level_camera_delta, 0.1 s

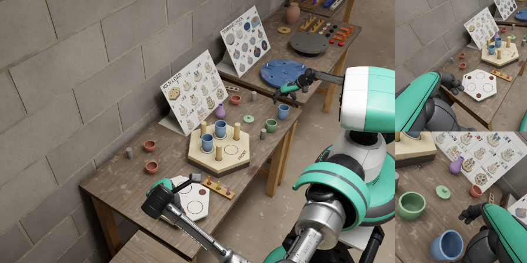R 447 1216 1507, 0 100 0, -94 0 34, 83, tips 14 -2 124, 24 96 126, 6 96 126, -10 40 66, -21 39 59. L -67 866 624, 32 94 13, 42 -1 -91, 70, tips 15 -4 125, 24 -89 126, 6 -89 125, -10 -40 66, -21 -39 59. Base. Camera 1322, -1 68 73, 100 1 0

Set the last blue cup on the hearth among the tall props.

R502507500500500500497t501503500i499498500m500498500r500500500l500500500 L500500500500500500501t500500500i500500500m500499500r500500500l501500499 B500500500
